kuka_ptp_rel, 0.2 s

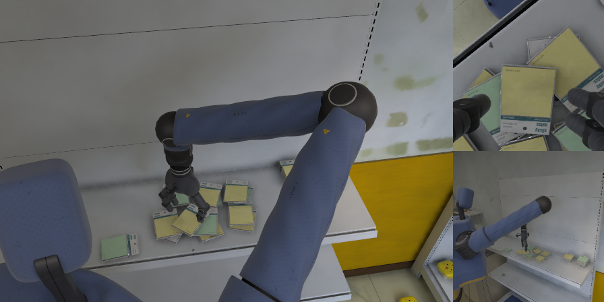R joints 116 13 -107 120 -69 17 116, 574 75 87, 0 -1 -100, 18 98 -1, 86, tips 0 -54 177, 15 53 178, -15 54 178. Torso joints 879. Base. Camera -138 -337 1082, 69 27 -67, 35 -94 -1

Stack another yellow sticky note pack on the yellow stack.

PTP_REL {A1 -0.64, A2 -0.17, A3 -0.33, A4 -0.04, A5 0.14, A6 -0.77, A7 0.03}
GRIP(74.1)
SET_thumb({thumb_x 0.0, thumb_y 4.1, thumb_z 0.0})
SET_index({index_x 0.0, index_y -3.9, index_z 0.0})
SET_middle({middle_x 0.0, middle_y -4.3, middle_z 0.0})
